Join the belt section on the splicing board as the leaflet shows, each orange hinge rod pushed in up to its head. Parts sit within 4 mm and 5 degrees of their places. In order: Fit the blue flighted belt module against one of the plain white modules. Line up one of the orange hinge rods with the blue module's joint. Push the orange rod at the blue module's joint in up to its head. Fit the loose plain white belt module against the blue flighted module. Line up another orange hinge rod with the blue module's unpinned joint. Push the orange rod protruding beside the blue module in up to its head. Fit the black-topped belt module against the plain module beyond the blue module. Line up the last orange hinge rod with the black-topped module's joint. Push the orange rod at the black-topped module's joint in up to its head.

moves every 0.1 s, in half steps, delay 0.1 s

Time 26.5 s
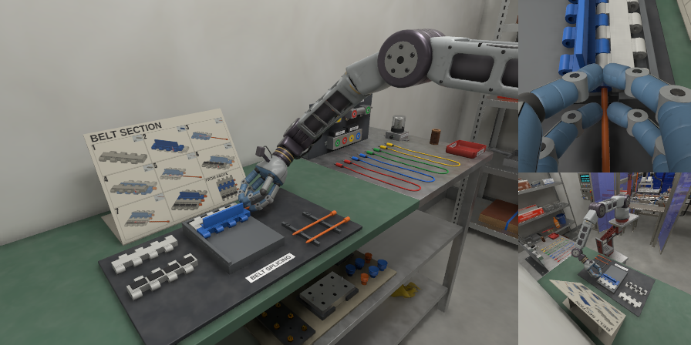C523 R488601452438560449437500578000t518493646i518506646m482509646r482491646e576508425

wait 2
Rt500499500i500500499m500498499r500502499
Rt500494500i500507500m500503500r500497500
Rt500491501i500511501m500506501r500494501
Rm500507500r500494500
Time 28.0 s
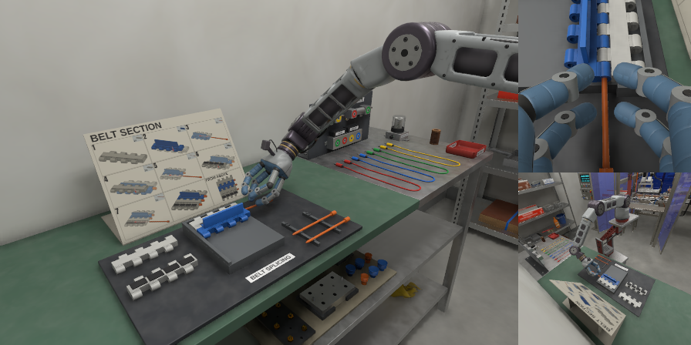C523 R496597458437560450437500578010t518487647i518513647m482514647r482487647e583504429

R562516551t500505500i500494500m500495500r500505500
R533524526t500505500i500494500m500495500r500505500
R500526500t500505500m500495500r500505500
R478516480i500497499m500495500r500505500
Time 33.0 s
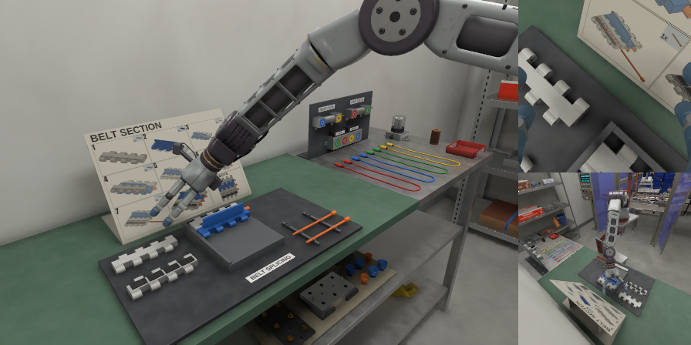C523 R440591431431571514521501598124t518430647i518570647m482570647r482430646e552491388

R465516441507544507500
R474514447505540508500
R480508450505534509500
R489506457505528509500
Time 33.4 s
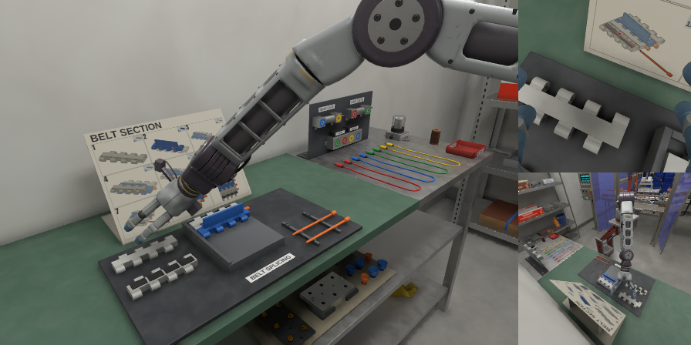C523 R434594420434566536548500588124t518430647i518570647m482570647r482430646e546493374

R494502462505524508500
R497502470503518506500
R498502480502512504500
R499502490502506502500
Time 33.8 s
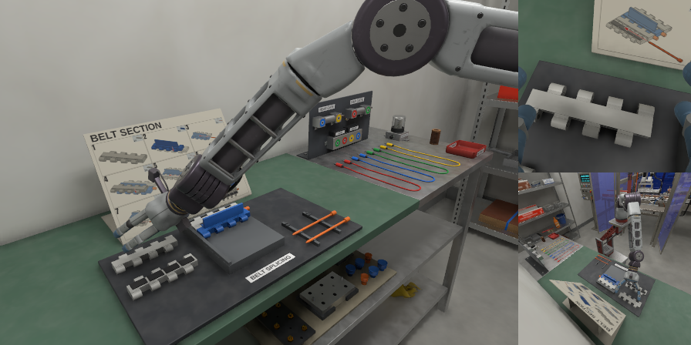C523 R433594414437562547560500580124t518430647i518570647m482570647r482430646e544495367

R500502496
hold
hold
R498520502
R497540506500500502500
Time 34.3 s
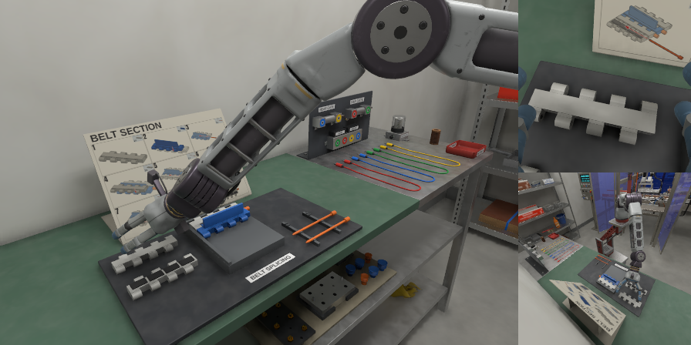C523 R433595413437562548560500580124t518430647i518570647m482570647r482430646e543496367

R495552507
R495544507
R496534504
R500520502
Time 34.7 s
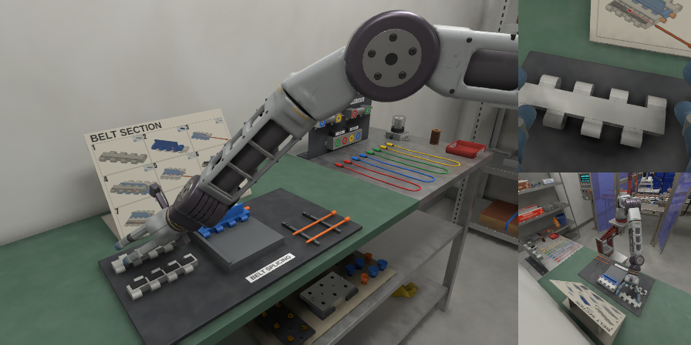C523 R432605415437561548560500580124t518430647i518570647m482570647r482430646e542505368

R500508500500502500500
hold
R500500500500500500500
R500500500
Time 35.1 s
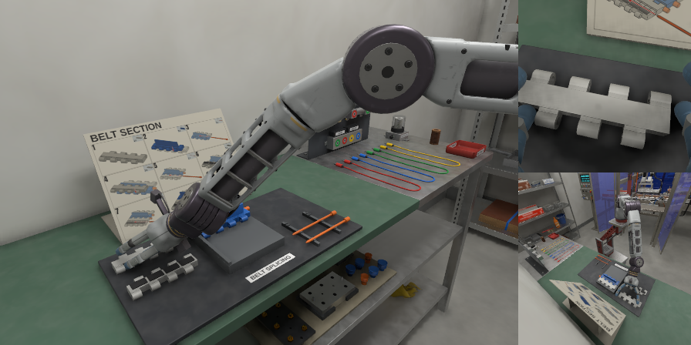C523 R432606415437561548561500579124t518430647i518570647m482570647r482430646e542506368

hold
Rt500501500i500499500m500499500r500502500
Rt500505500i500496500m500495500r500506501
Rt500508500i500493500m500492500r500506500
Rt500507500i500491500m500495500r500505500
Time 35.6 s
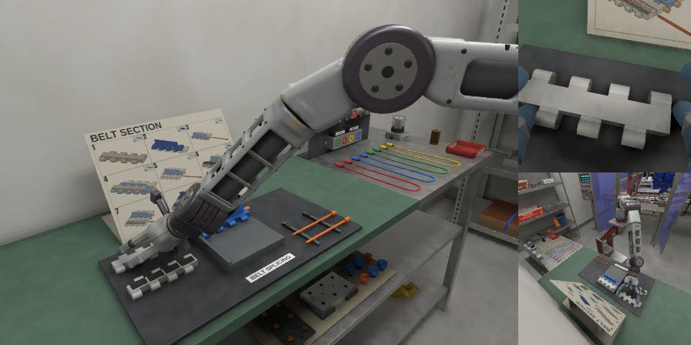C523 R432606415437561548561500579115t518435647i518566647m482566647r482434647e542506368

Rt500502500i500497500m500501500r500501500
Ri500497499r500499500
Rt500501500i500498499m500501500
hold
Rt500501500m500499500r500502501
Rt500507501i500487502m500486503r500515503
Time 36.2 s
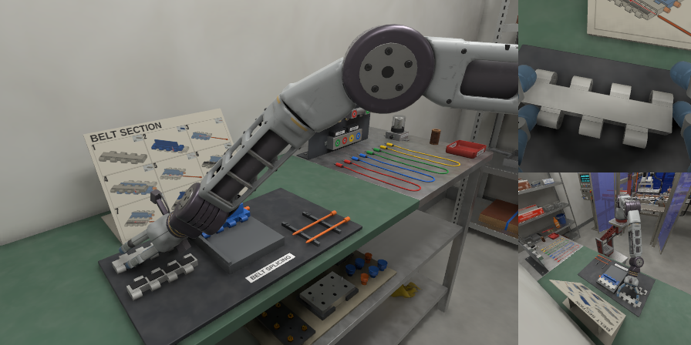C523 R432606415437561548561500579104t518439647i518559646m482566647r482434646e542506368

Rt500499500i500500501m500499500r500502500
Rt500499500i500497501m500497501r500502501
Rt500509501i500484500m500480503r500520503
Rt500523501i500465497m500462502r500538502
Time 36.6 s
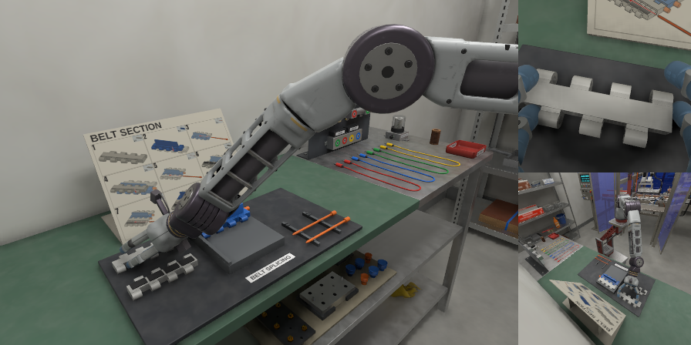C523 R432606415437561548561500579095t518441648i518553648m482565647r482436647e542506368

Rt500529499i500459494m500453499r500546499
Rt500491498i500519499m500495499r500503499
Rm500494499r500504499
Rt500478499r500504499
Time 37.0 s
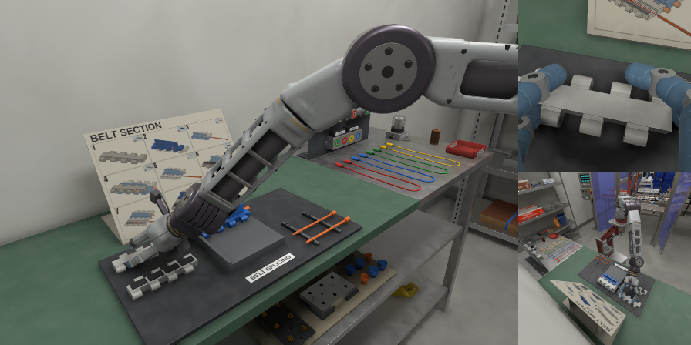C523 R432606415437561548561500579080t518449648i518545649m482564646r482436646e542506368

Ri500515498m500492500r500507500
Rm500491500r500508500
Rr500509501
Rm500490501r500510501
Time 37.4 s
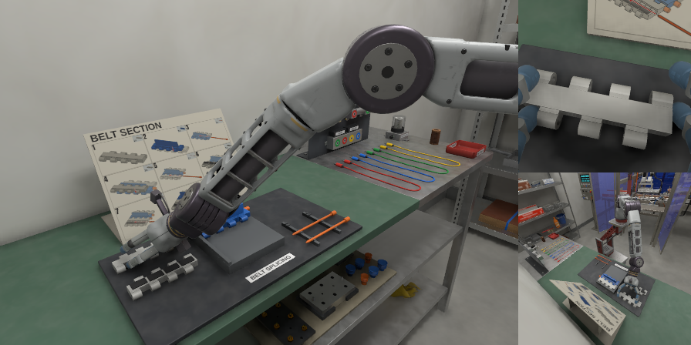C523 R432606415437561548561500579103t518441647i518559647m482564645r482435645e542506368

R500498500m500489502r500511502
R500492500m500488503r500512502
R500484500m500487503r500513502
R504466502r500514502
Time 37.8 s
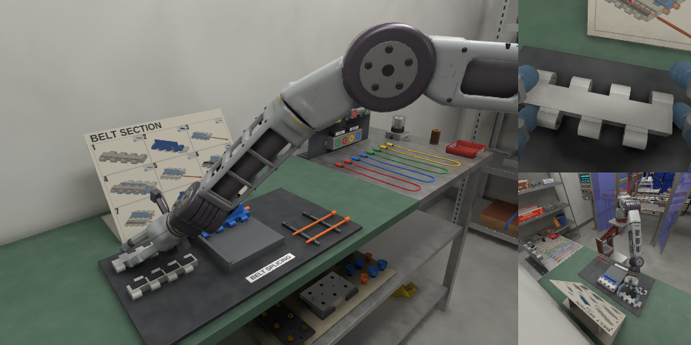C523 R432604415437561548561500579103t518440647i518559647m482564645r482436645e542504368

R510448503m500486503r500515503
R531428509m500485503r500516503
R556424516m500484503r500517503
R579430521m500483503
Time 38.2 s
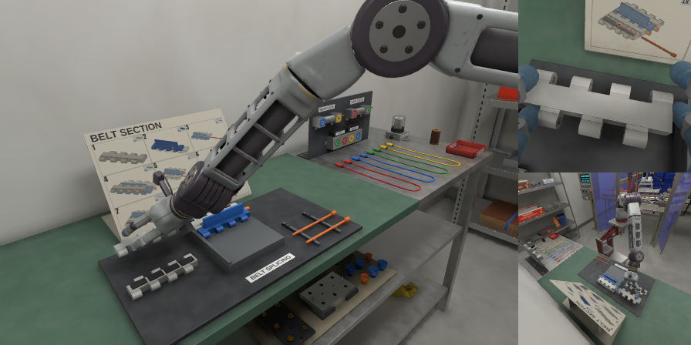C523 R439591417437561548561500579103t518440647i518559647m482564646r482437645e546489369

R591450524m500482502r500518502
R602468527m500481502
R606482530m500480502r500519503
R608496530m500480502r500520503
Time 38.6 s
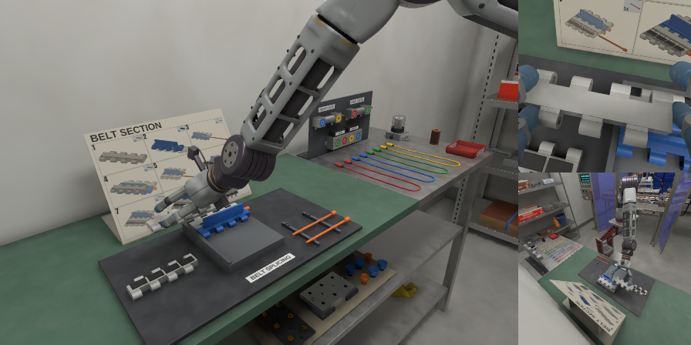C523 R462583423437561548561500580103t518440647i518559647m482564646r482436646e555471373

R606510528m500479502r500521503
R600528527m500478502
R587542524m500477502r500522502
R558546516r500523502
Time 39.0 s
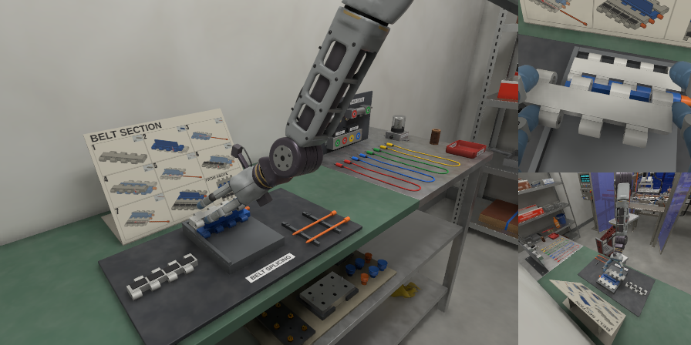C523 R482589428437561548561500579103t518440647i518559647m482563646r482437646e560466380

R531542509m500476502r500524502
R510528503m500475502r500525502
Rm500474502
R500500500r500526502
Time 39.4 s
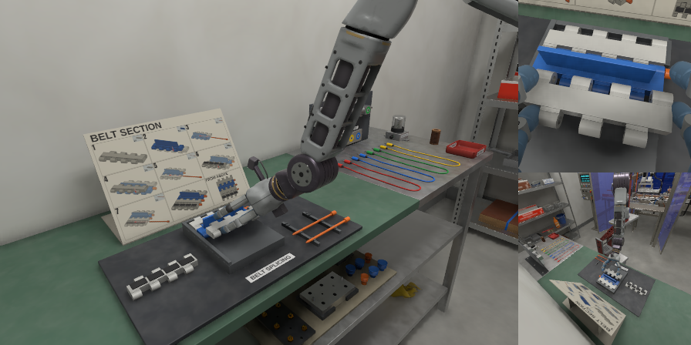C523 R484594429437561548561500579103t518440647i518559647m482563646r482437646e559469382

Rm500473501r500527502
Rm500472501
R494506503500502500500m500471501r500528502
R491514505502502500500m500471501r500529502
R492516503m500470501r500530502
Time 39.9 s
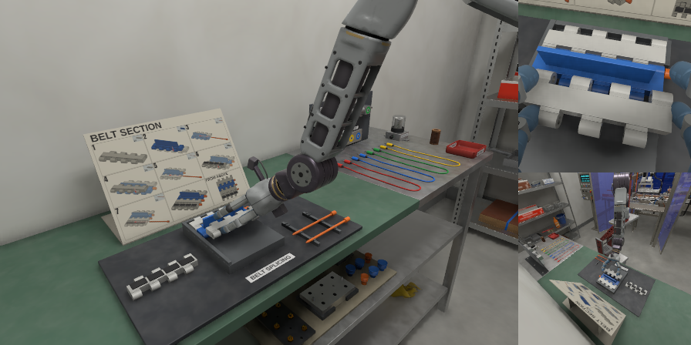C523 R483595429438561549561500579103t518440647i518559647m482563646r482437646e558471382

R498512502
R500510502m500469501r500531501
R500512502m500468501r500532501
R500516500r500533501
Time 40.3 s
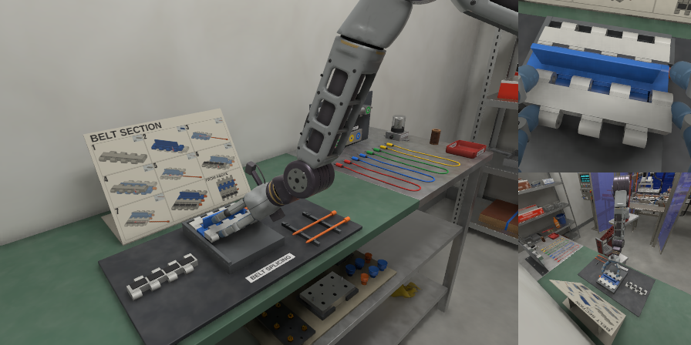C523 R483598430438561549562499579103t518440647i518559647m482563646r482437646e557473383

R500516500m500467500
R500512500m500466500r500534501
hold
Rm500465500r500535501
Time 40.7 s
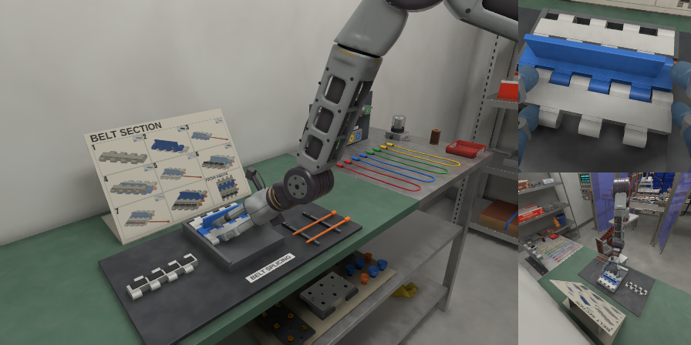C523 R483600430438561549562499579103t518440647i518559647m482563646r482437646e556475383

Rr500536500
Rt500497500i500503500m500467501r500534502
Rt500494500i500507500m500470503r500530504
Rt500491500i500510500m500475506r500526506
Rt500489500i500511500m500479508r500522508
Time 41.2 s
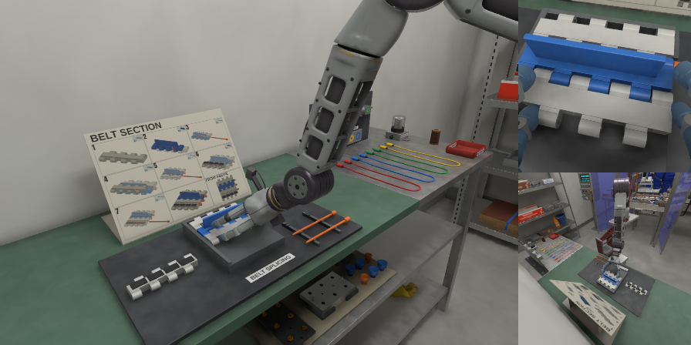C523 R483600430438561549562500579115t518434647i518566647m482563647r482437647e556475383

Ri500508500m500482508r500519508
Rt500495500m500483506r500516506
R498504500m500485505r500514505
Rm500487503r500512503
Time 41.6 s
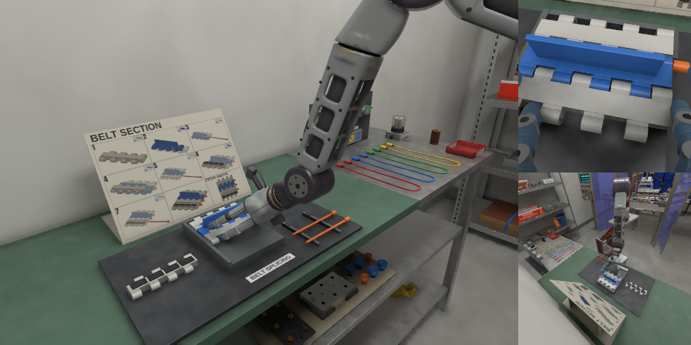C523 R483600429438561549562500579126t518426647i518574647m482565651r482436651e556475383

Rt500503500i500498500m500498500r500501500
R500504504t500504501i500496501m500502498r500497498
Rt500509502i500488504m500495500r500504500
Rt500513503i500481505m500486502r500514502
R500502502t500498499i500502499m500506497r500494497
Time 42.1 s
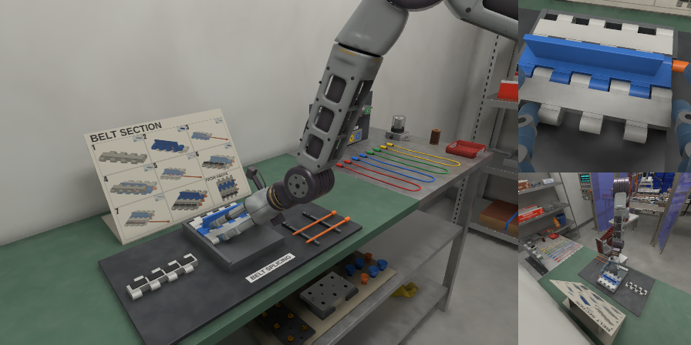C523 R483600430438561549562500579119t518432648i518567649m482565650r482434650e556475383

Rt500494498m500509496r500493496
Rm500510495r500492495
Rm500505498r500494496
Rt500499500r500498499
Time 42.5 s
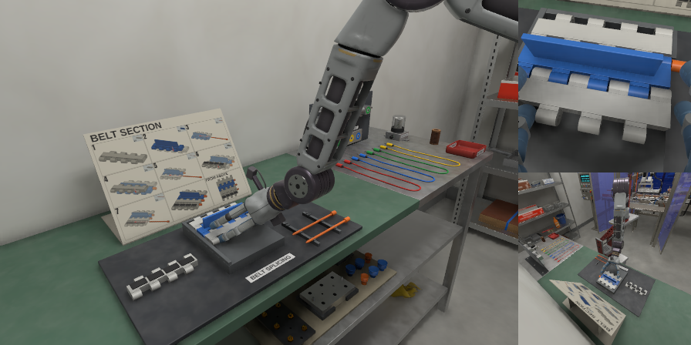C523 R483600430438561549562500579125t518429647i518570647m482572646r482428646e556475383

Rt500499500r500500501
Rm500499501
hold
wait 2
R502486498
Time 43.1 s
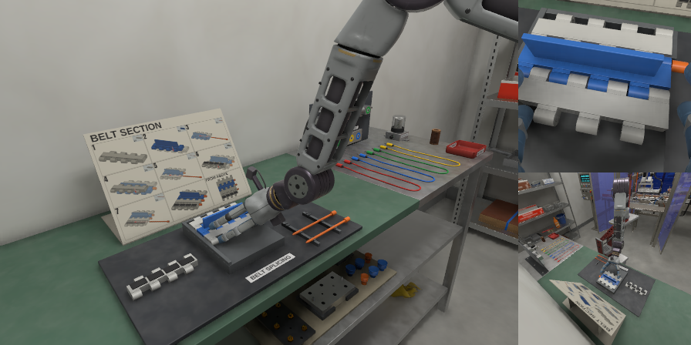C523 R483600430438561549562499579126t518428647i518571647m482572647r482427646e556475383

R504472498t500501500i500499500m500498500r500503500
R514460500500492500500t500505500i500495500m500495500r500506500
R527460503500484500500t500508500i500492500m500492500r500509500
R539468510500474502500t500510500i500490500m500490500r500510500
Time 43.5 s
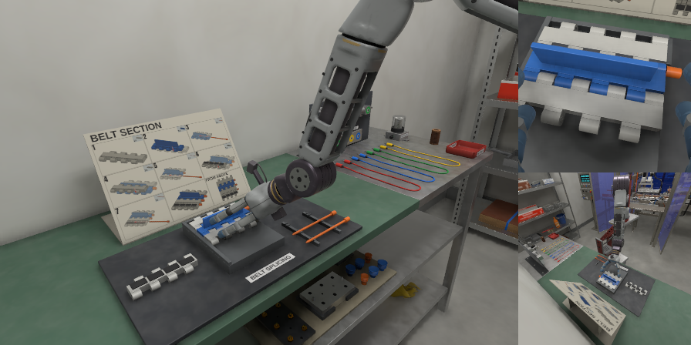C523 R485594430436561547559499581121t518431647i518568647m482569647r482432647e561468384

R546484513498468502500t500509500i500490500m500489500r500511500
R552496514498464502500t500507500i500490500m500489500r500511500
R554498512498462502500t500506499i500490499m500489499r500511500
R554500514498462500500t500506500i500489500m500489500r500511500
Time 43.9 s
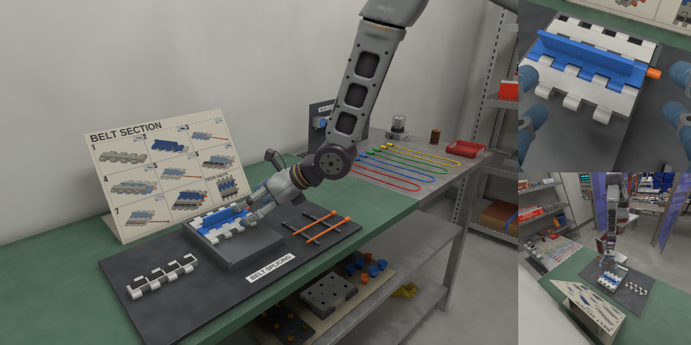C523 R496591432425560528535500594096t518443647i518554647m482554647r482446647e570464395

R552500514500462500500t500506500i500489500m500489500r500512500
R550502515500462502500t500507500i500489500m500489500r500512500
R550502515498462502500t500508500i500489500m500488500r500512500
R552502514498462502500t500509500i500488500m500488500r500512500
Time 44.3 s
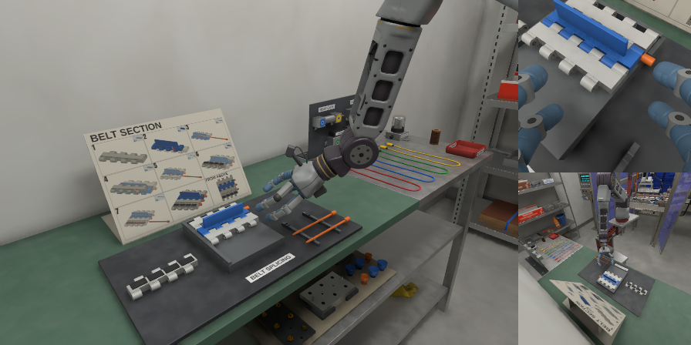C523 R505591434420559510512500599077t518450647i518543647m482543647r482458646e580464407

R552502514498462500500t500509500i500488500m500488500r500512500
R550502515500462500500t500509500i500488500m500488500r500512500
R550504515500462502500t500509500i500488500m500488500r500512500
R550504515498462502500t500510500i500488500m500488500r500512500
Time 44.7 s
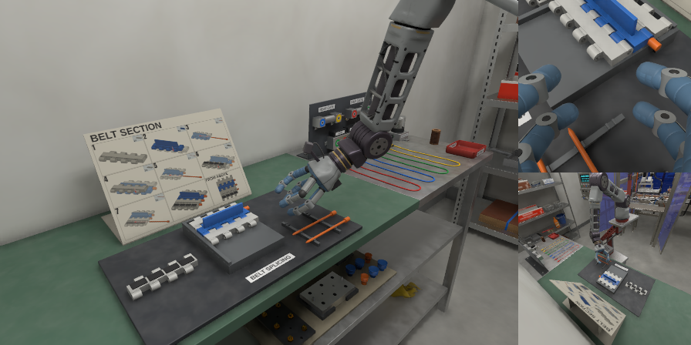C523 R516591437420559488485500599053t518461647i518530647m482529647r482472647e589467417

R550506515498462502500t500510500i500489500m500490500r500505500
R548506513500462502500t500511500i500494500m500495500r500505500
R548508513500462500500t500511500i500496500m500496500r500503500
R548508513500462500500t500511500r500503500
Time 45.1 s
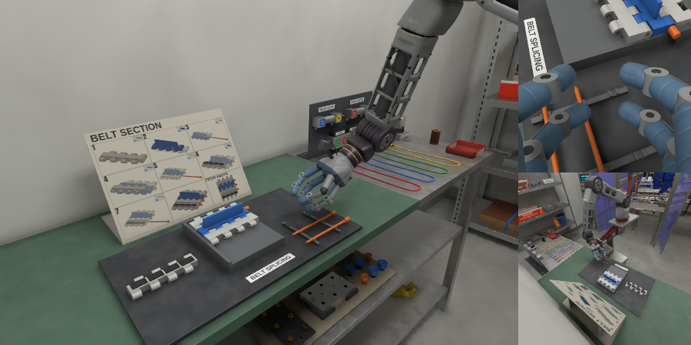C523 R527592439425558467459500591029t518473647i518519647m482519647r482480647e596472425

R546510515498464500500t500507498i500488496m500488496r500511496
R538512512498472500500t500501500i500499500m500499500r500501500
R527512507500480500500t500502500
hold
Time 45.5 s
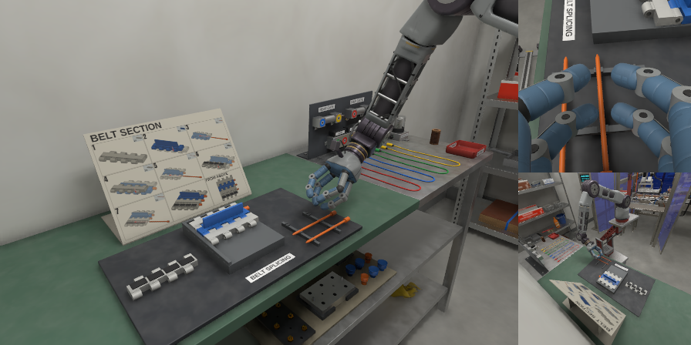C523 R536595441435557450440501580016t518481646i518513646m482513645r482486645e599477430

R502502502
R500500500i500501500
Rm500501500
R498502498
R491510493500498502500
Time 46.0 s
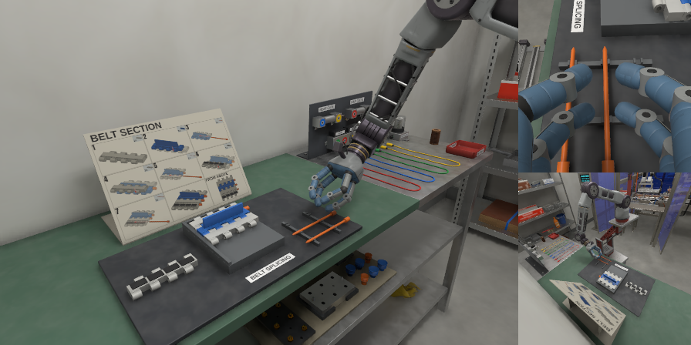C523 R537595441436558449437500578017t518483646i518517647m482517647r482483647e599478430

R482520486
R478528482
R480532484
R487530489
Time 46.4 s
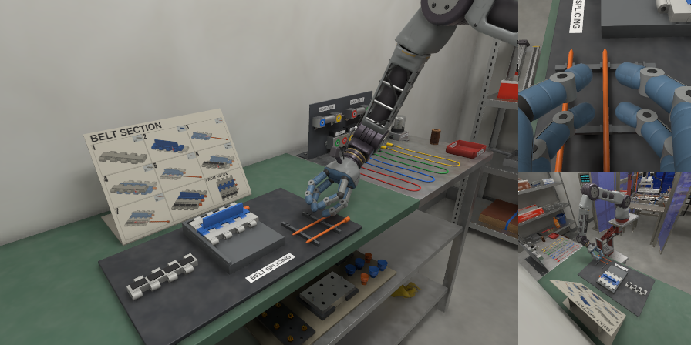C523 R534600439436557448437500577018t518483646i518517647m482517647r482483647e596482430

R493526493
R496520496
R498514500
hold
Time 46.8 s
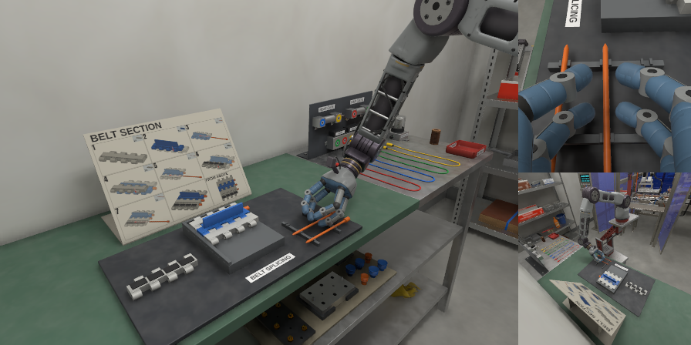C523 R532605437436557448437500577018t518483646i518517647m482517647r482483647e594486431

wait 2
Rt500501500i500498500m500498500r500502500
Rt500505500i500495500m500495500r500505500
hold
Rt500505500i500495500m500495500r500505500
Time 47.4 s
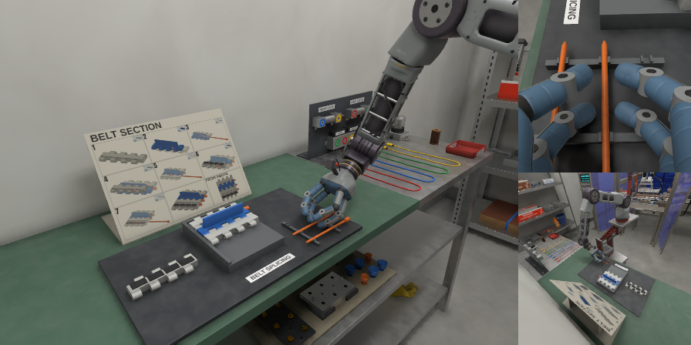C523 R532605437436557448437500577012t518486647i518514647m482514647r482486647e594486431

Rt500505500i500495500m500495500r500505500
Rt500505500i500495500m500495500r500505500
Rt500505500i500495500m500495500r500505500
Rt500505500i500494500m500499500r500501500
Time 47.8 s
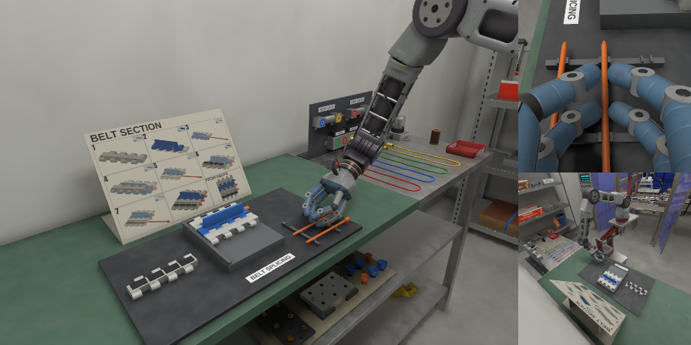C523 R532605437436557448437500577001t518492647i518509647m482510647r482490647e594486431

Rt500502499i500496498m500494498r500506498
Rt500505497i500491495m500489495r500511495
Rt500501498i500496497m500494497r500506497
Ri500497498
R500498500
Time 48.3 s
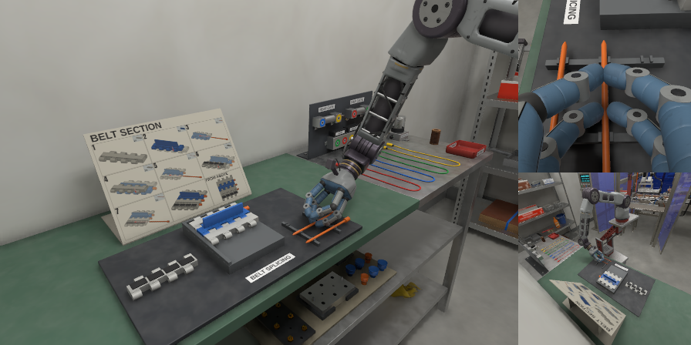C523 R532605437436557448437500577000t518493646i518506646m482509647r482491647e594486431

R500486500
R496474502
R479470514
R459470529
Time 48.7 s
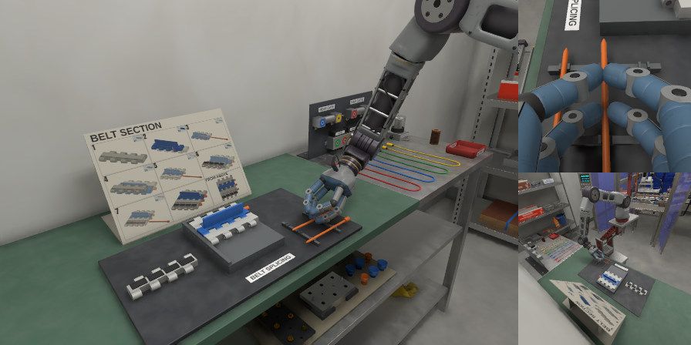C523 R531601439436557448437500578000t518493646i518506646m482509647r482491647e594483430

R438474543
R427480550
R423486553
R427488550
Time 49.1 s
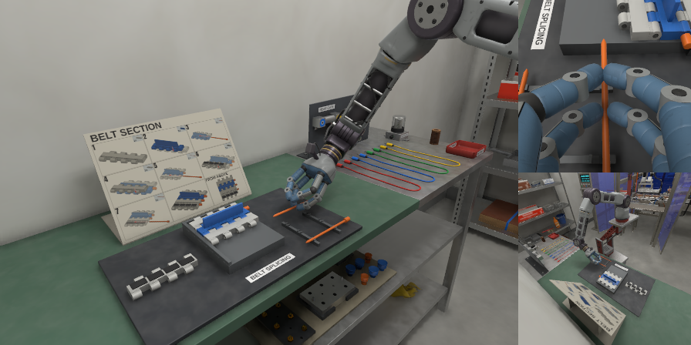C523 R517596448437557448436500577000t518493646i518506646m482509647r482491647e589489429

R442492541
R461494527500502500500
R481496514
hold
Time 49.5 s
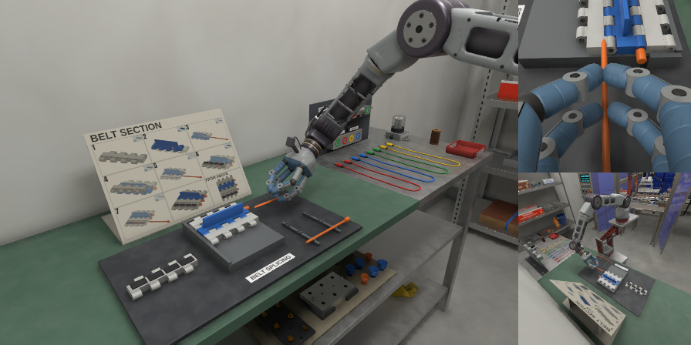C523 R508595455437557448437500578000t518493646i518506646m482509647r482491647e586495429

hold
hold
R500514502502500500500
R499526506504498498500
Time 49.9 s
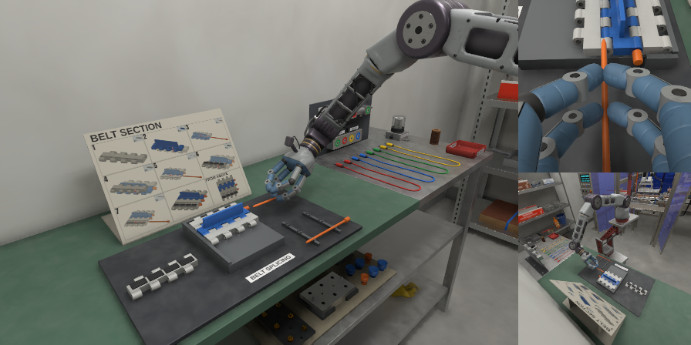C523 R508596455436558449437500578000t518493646i518506646m482509647r482491647e586495429

R496530504
R494522501502500498500
R492514497
R491504493
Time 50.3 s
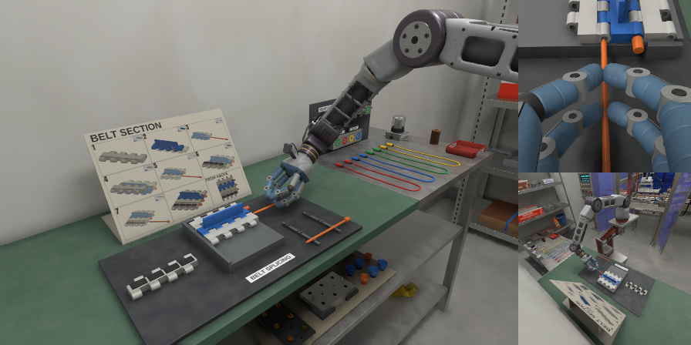C523 R506601455438559449436500577000t518493646i518506646m482509647r482491647e585500430

R489500491
R487498489
R485500488
R484500486
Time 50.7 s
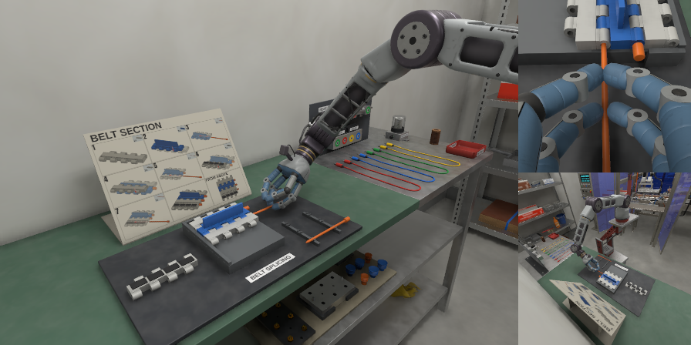C523 R504601453438559449437500577000t518493646i518506646m482509647r482491647e583499428

R482500484
R480500480
R475500479
R471500477
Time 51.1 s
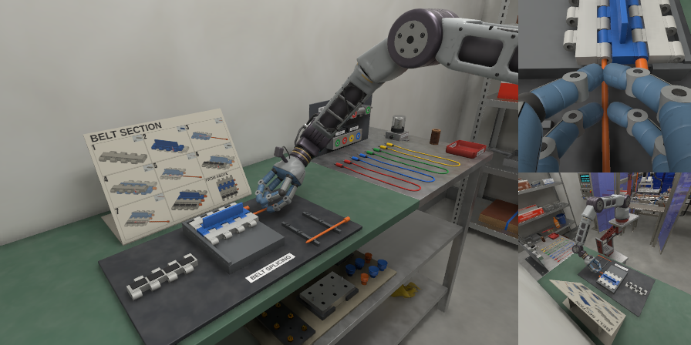C523 R499601449438559449437500577000t518493646i518506646m482509647r482491647e580499426

R469500475
R473500477
R485500488
hold
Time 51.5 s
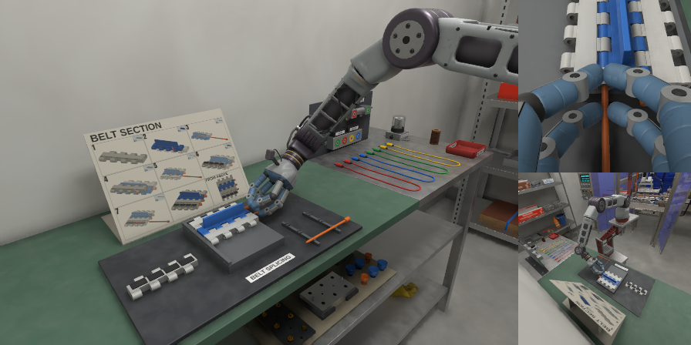C523 R494601445438559449437500577000t518493646i518506646m482509647r482491647e577499424

hold
hold
Rt500501499i500498499m500496498r500504498
Rt500497500i500503500m500500499r500500499
Rt500493501i500508501m500505500r500495500
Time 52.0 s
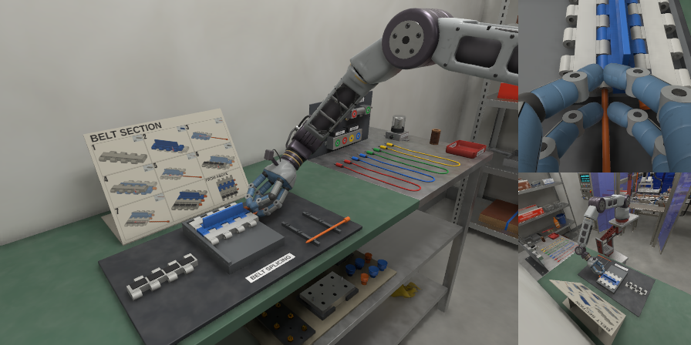C523 R494601445438559449437500577000t518493646i518506646m482509647r482491647e577499424

Rt500492501i500509501m500506500r500493500
Rm500506500r500493500
Rr500496500
Ri500502500
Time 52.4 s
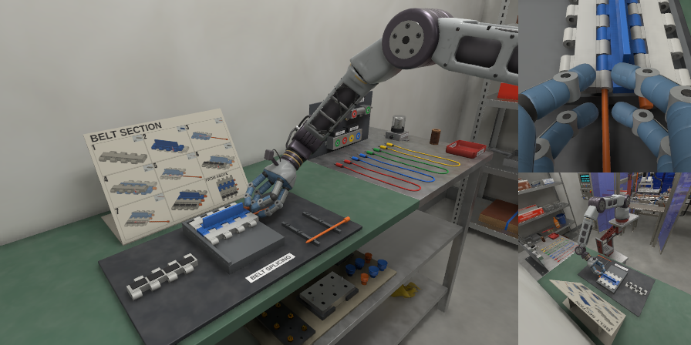C523 R494601445438559449437500577014t518485647i518515647m482515646r482484646e577499424

hold
R507492505
R518480514
R540474534t500503500i500496500m500497500r500503500
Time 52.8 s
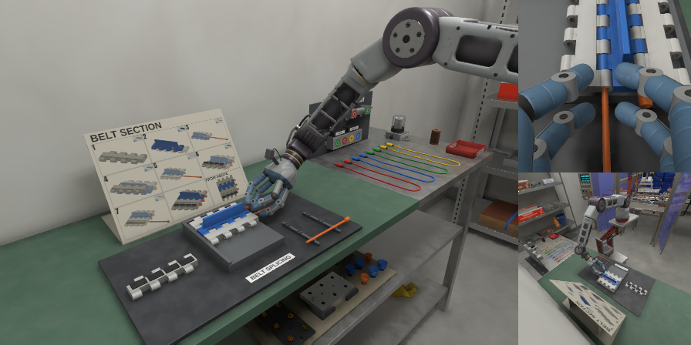C523 R496599446438559449437500577016t518484647i518516647m482516646r482484646e578497424

R564484553t500505500i500495500m500495500r500504500
R575496562t500505500i500495500r500504500
R569510559t500505500i500495500m500495500r500505500
R547520539t500505500i500495500m500495500r500504500
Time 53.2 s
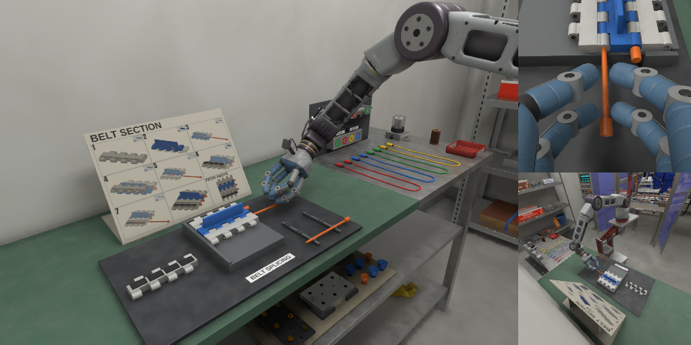C523 R510598458438559449437500577005t518490647i518511647m482512646r482488646e587497430

R516526514t500505500i500495500m500495500r500505500
R487524489t500505500i500495500m500495500r500505500
R473512477t500503500i500496500m500495500r500505500
R464502470i500497499m500498500r500501500
